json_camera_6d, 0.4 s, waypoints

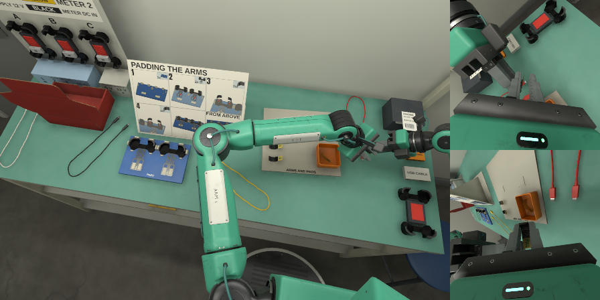R 491 -5 924, -69 14 71, 70 41 59, 18. L 476 16 894, 70 41 58, -63 74 24, 16. Base. Camera 996, -1 -39 -92
{"right": {"position": [0.491, -0.005, 0.924], "rotation": [0.205, -0.903, 0.378, 0.698, 0.405, 0.590], "gripper": 0.018}, "left": {"position": [0.476, 0.016, 0.894], "rotation": [0.334, 0.534, -0.777, -0.626, 0.742, 0.241], "gripper": 0.016}, "base": [0.000, 0.000, 0.000]}

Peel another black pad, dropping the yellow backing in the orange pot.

{"right": {"position": [0.492, -0.005, 0.924], "rotation": [0.205, -0.903, 0.377, 0.698, 0.405, 0.590], "gripper": 0.016}, "left": {"position": [0.482, 0.018, 0.900], "rotation": [0.339, 0.528, -0.779, -0.629, 0.743, 0.230], "gripper": 0.016}, "base": [0.000, 0.000, 0.000]}
